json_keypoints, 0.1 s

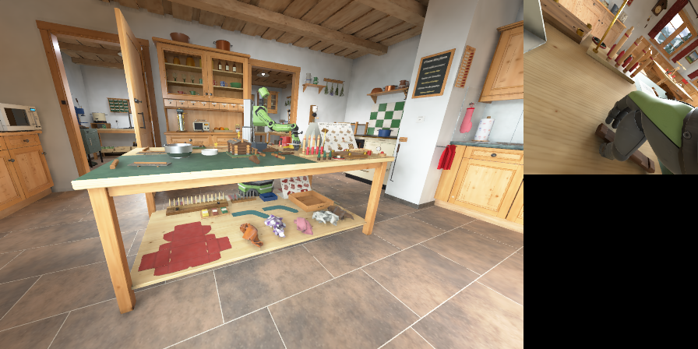R 517 -673 777, -9 -4 -100, 26 -96 1, 36, tips 15 21 124, 24 72 125, 7 72 126, -10 40 66. Base. Camera 490 -2374 988, -16 95 -27, 98 18 2
{"arm": {"points": [527.6, -668.5, 896.5, 509.7, -645.8, 776.7, 524.4, -699.9, 777.4], "thumb": [15.3, 21.1, 124.3], "index": [24.0, 72.2, 125.4], "middle": [6.7, 72.3, 125.6], "ring": [-10.0, 40.3, 65.6]}, "base": [0.0, 0.0, 0.000]}

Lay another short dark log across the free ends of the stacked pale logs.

{"arm": {"points": [525.9, -668.5, 897.2, 507.6, -645.9, 777.4, 522.5, -700.4, 778.1], "thumb": [15.4, 20.3, 124.3], "index": [24.0, 72.3, 125.4], "middle": [6.7, 72.4, 125.6], "ring": [-10.0, 40.2, 65.2]}}
